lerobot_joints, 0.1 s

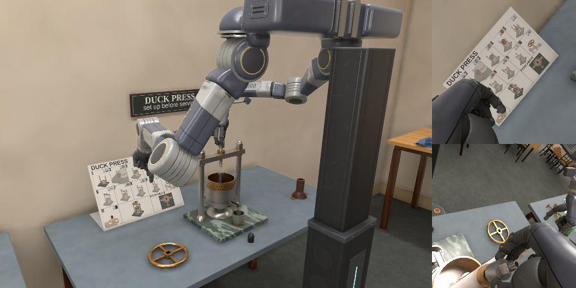R joints 22 64 -74 52 96 -89 -96, 511 -83 359, 1 0 -100, -54 84 -1, 22, tips 14 28 124, 24 65 125, 6 65 125, -10 40 63, -21 39 56. L joints 76 38 -90 90 41 -53 -5, 501 262 287, 0 0 -100, -95 30 0, 31, tips 15 -15 124, 15 -78 125, 7 -44 74, -10 -40 66, -21 -40 59. Torso joints 836. Base. Camera -518 770 740, 75 -60 -28, -62 -78 2
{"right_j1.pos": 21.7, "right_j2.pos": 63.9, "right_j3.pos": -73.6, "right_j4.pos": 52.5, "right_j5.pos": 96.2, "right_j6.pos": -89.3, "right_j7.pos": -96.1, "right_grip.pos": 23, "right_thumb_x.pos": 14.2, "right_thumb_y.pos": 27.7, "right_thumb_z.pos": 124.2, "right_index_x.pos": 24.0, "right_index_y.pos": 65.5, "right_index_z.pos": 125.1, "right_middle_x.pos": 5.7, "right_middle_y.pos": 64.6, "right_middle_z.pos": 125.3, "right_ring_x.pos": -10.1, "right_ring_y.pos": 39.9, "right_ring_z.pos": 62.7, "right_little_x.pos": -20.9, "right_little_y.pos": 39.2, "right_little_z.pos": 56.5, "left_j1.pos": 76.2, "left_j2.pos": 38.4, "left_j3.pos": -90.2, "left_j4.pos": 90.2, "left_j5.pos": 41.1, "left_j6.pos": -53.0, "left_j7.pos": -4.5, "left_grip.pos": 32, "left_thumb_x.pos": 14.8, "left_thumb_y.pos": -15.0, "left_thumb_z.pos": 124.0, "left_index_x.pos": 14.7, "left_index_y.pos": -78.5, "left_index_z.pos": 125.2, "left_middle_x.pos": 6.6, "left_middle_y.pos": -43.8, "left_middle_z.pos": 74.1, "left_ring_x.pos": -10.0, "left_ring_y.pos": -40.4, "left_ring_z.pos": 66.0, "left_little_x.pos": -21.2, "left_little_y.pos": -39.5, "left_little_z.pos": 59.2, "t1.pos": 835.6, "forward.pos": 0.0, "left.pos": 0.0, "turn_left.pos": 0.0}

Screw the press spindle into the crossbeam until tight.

{"right_j1.pos": 32.1, "right_j2.pos": 58.3, "right_j3.pos": -74.2, "right_j4.pos": 67.3, "right_j5.pos": 89.7, "right_j6.pos": -76.7, "right_j7.pos": -71.0, "right_grip.pos": 8, "right_thumb_x.pos": 17.7, "right_thumb_y.pos": 49.1, "right_thumb_z.pos": 117.2, "right_index_x.pos": 22.4, "right_index_y.pos": 56.1, "right_index_z.pos": 122.7, "right_middle_x.pos": 5.8, "right_middle_y.pos": 55.3, "right_middle_z.pos": 121.7, "right_ring_x.pos": -10.1, "right_ring_y.pos": 40.0, "right_ring_z.pos": 59.9, "right_little_x.pos": -20.5, "right_little_y.pos": 39.3, "right_little_z.pos": 54.5, "left_j1.pos": 76.5, "left_j2.pos": 38.3, "left_j3.pos": -90.3, "left_j4.pos": 90.4, "left_j5.pos": 41.0, "left_j6.pos": -53.1, "left_j7.pos": -4.5, "left_grip.pos": 33, "left_thumb_x.pos": 15.1, "left_thumb_y.pos": -14.6, "left_thumb_z.pos": 124.7, "left_index_x.pos": 14.7, "left_index_y.pos": -78.5, "left_index_z.pos": 125.2, "left_middle_x.pos": 6.6, "left_middle_y.pos": -43.1, "left_middle_z.pos": 73.5, "left_ring_x.pos": -10.0, "left_ring_y.pos": -40.2, "left_ring_z.pos": 65.4, "left_little_x.pos": -20.9, "left_little_y.pos": -39.6, "left_little_z.pos": 59.2, "t1.pos": 835.6, "forward.pos": -0.1, "left.pos": 0.1, "turn_left.pos": 0.0}
